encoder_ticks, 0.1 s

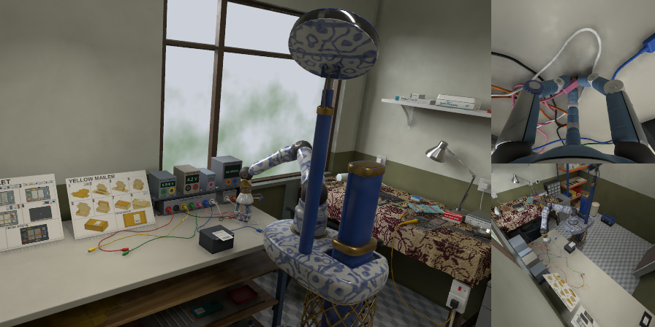R joints 40 67 55 96 118 -59 97, 531 -26 17, -8 1 -100, -52 85 5, 14, tips 0 -14 146, 14 9 145, -12 7 146. Torso joints 527. Base. Camera -876 1141 818, 75 -61 -26, -61 -79 9
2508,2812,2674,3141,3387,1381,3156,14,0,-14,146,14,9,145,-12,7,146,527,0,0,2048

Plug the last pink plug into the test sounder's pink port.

2511,2805,2678,3145,3390,1379,3156,0,0,-10,144,11,6,144,-7,4,143,527,0,0,2048
